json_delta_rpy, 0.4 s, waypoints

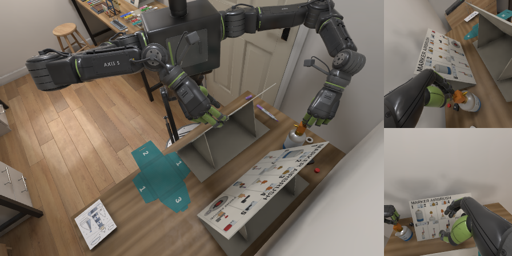R 462 -14 381, 5 63 -77, 100 -8 0, 40, tips 15 19 124, 24 74 125, 6 74 125, -10 40 66, -21 39 60. L 485 324 203, -1 0 -100, -58 81 0, 0, tips 15 -42 124, 24 -51 125, 6 -50 126, -10 -41 61, -22 -40 55. Base. Camera 814 -164 825, -59 11 -80, 30 95 -9

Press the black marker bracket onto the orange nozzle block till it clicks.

{"right": {"position": {"x": -1.8, "y": -0.3, "z": 0.9}, "rotation": {"roll": 0.1, "pitch": -0.1, "yaw": 0.0}, "grip": 0.41, "thumb": {"thumb_x": 0.2, "thumb_y": 0.3, "thumb_z": 0.1}, "index": {"index_x": -0.1, "index_y": 0.3, "index_z": -0.1}, "middle": {"middle_x": 0.0, "middle_y": 0.2, "middle_z": 0.1}, "little": {"little_x": 0.1, "little_y": 0.5, "little_z": -0.6}}, "left": {"position": {"x": -1.9, "y": -0.4, "z": 3.3}, "rotation": {"roll": -0.1, "pitch": 0.0, "yaw": 0.0}, "thumb": {"thumb_x": 1.0, "thumb_y": -9.2, "thumb_z": -4.1}, "index": {"index_x": -1.0, "index_y": 5.0, "index_z": -1.9}, "middle": {"middle_x": -1.0, "middle_y": 4.0, "middle_z": -3.0}, "ring": {"ring_x": 0.0, "ring_y": -0.9, "ring_z": -2.6}, "little": {"little_x": 1.0, "little_y": 0.0, "little_z": -1.0}}, "base": {"forward": 0.0, "left": 0.1, "turn_left": 0.0}}
